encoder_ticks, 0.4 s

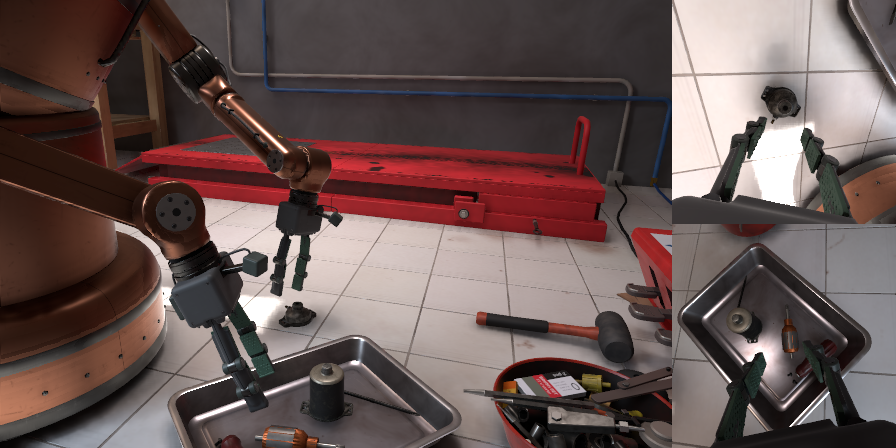R joints -16 6 -1 104 -10 -42 35, 331 -413 118, 34 -20 -92, -46 -89 2, 66. L joints 63 8 -76 59 53 -67 6, 517 -71 81, -23 -5 -97, -86 -47 23, 62. Torso joints 14. Camera 160 -961 535, 45 84 -31, 88 -47 1
1868,2111,2032,3234,1939,1569,2448,66,2766,2137,1179,2724,2650,1287,2116,62,14

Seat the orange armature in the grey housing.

1908,2042,2096,3144,1891,1635,2504,66,2744,2141,1090,2806,2457,1297,2250,83,15
